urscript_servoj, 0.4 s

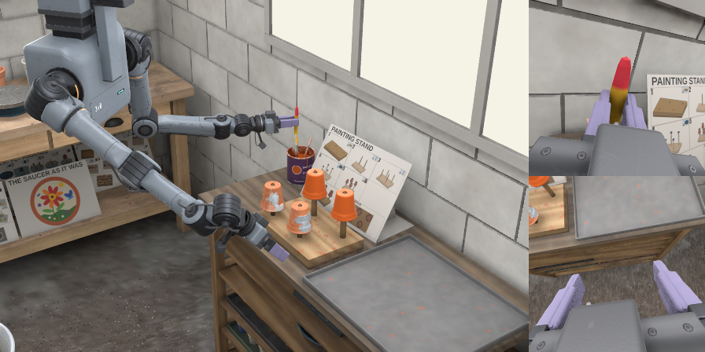R joints 57 1 48 46 -43 -88 -44, 734 -298 1177, 38 52 -76, 80 -59 0, 94. L joints -11 12 29 91 4 1 17, 491 629 1111, 84 54 -2, 54 -84 1, 20. Torso joints 725. Base. Camera 1303 -1848 2300, -31 82 -48, 94 35 -1
servoj([0.9964, 0.0097, 0.8457, 0.7957, -0.7499, -1.5336, -0.7593]) # right
rq_move(0) # right
servoj([-0.1855, 0.2174, 0.5099, 1.5806, 0.0779, 0.0111, 0.2907]) # left
rq_move(200) # left
set_torso([0.725])
set_base([0.000, 0.000, 0.0000])

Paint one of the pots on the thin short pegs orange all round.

servoj([-0.2066, 0.2379, 0.5340, 1.7471, 0.0591, -0.1377, 0.2986]) # left
rq_move(255) # left
set_base([0.000, 0.000, 0.0001])
